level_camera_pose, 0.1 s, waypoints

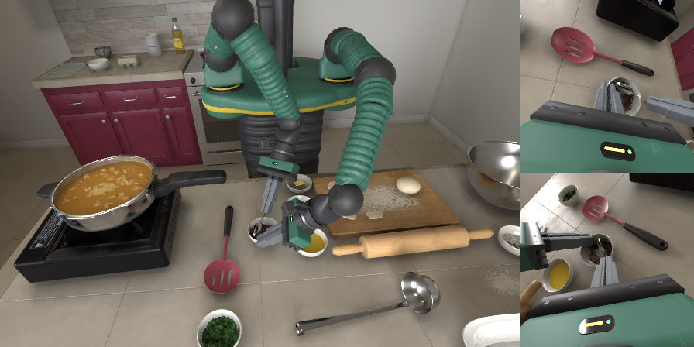R -12 571 589, -32 74 -60, -80 13 58, 1. L -24 590 490, -69 70 19, 6 -21 98, 5. Base. Camera 626, -3 60 80, 100 5 0
R497643397468574440420513558001 L494647372431570519506479598005 B500500500

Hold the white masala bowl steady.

R499644398452558434417496556000 L494648372431570519506480598000 B501501500
